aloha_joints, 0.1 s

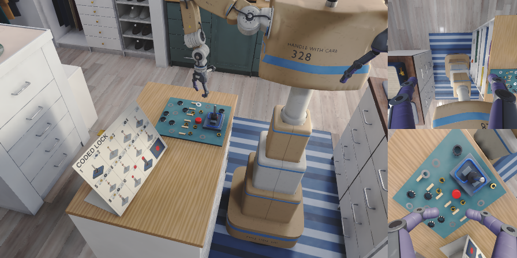R joints 40 117 -119 135 -15 -23 40, 0 -482 185, 0 0 -100, 73 68 0, 43, tips 0 -30 130, 0 29 131. L joints 155 -14 -146 65 -44 85 -98, 396 83 616, 1 0 -100, 0 -100 0, 126, tips 0 75 146, 0 -74 147. Torso joints 737. Base. Camera 1119 -257 1062, -69 -16 -70, -22 98 -1
[2.704, -0.245, -2.548, 1.127, -0.768, 1.482, -1.705, 1.00, 0.000, 0.075, 0.146, 0.000, -0.074, 0.147, 0.694, 2.046, -2.073, 2.359, -0.253, -0.408, 0.696, 0.34, 0.000, -0.030, 0.130, 0.000, 0.029, 0.131, 0.737, 0.000, 0.000, 0.000]

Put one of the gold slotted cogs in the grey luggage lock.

[2.701, -0.249, -2.551, 1.121, -0.766, 1.485, -1.704, 1.00, 0.000, 0.075, 0.146, 0.000, -0.074, 0.147, 0.728, 1.853, -2.154, 2.228, -0.178, -0.438, 0.714, 0.25, 0.000, -0.024, 0.130, 0.000, 0.025, 0.131, 0.737, 0.000, 0.000, 0.000]
